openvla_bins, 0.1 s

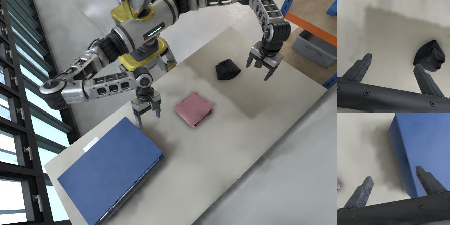R -83 32 814, 5 75 66, -74 47 -48, 87. L 380 -177 816, 10 42 90, -64 -67 38, 85. Base. Camera 883, -11 -42 -90

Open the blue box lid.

108 134 126 129 133 123 210 128 128 128 128 128 128 198 128 128 128
